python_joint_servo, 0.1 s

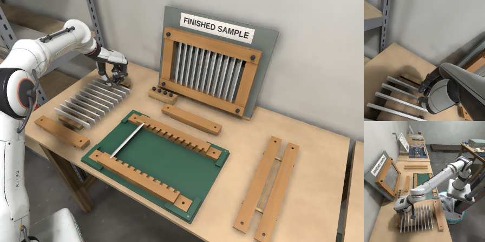R joints -55 39 67 -42 60 37, 540 594 72, -8 -2 -100, 96 26 -8, 9, tips 21 51 177, 33 81 178, 9 82 178, -14 57 94, -31 55 85. Torso joints 403. Base. Camera 283 -320 736, 40 58 -71, 82 -57 0
arm.servo_j([-0.963, 0.688, 1.163, -0.735, 1.040, 0.644])
arm.gripper.move(0.009)
arm.move_thumb(0.021, 0.051, 0.177)
arm.move_index(0.033, 0.081, 0.178)
arm.move_middle(0.009, 0.082, 0.178)
arm.move_ring(-0.014, 0.057, 0.094)
arm.move_little(-0.031, 0.055, 0.085)
torso.move(0.403)
base.move(0.000, 0.000, 0.000)

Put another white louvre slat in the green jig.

arm.servo_j([-0.971, 0.733, 1.111, -0.697, 0.930, 0.566])
arm.move_middle(0.009, 0.081, 0.178)
arm.move_little(-0.030, 0.055, 0.085)
base.move(0.000, 0.000, 0.001)
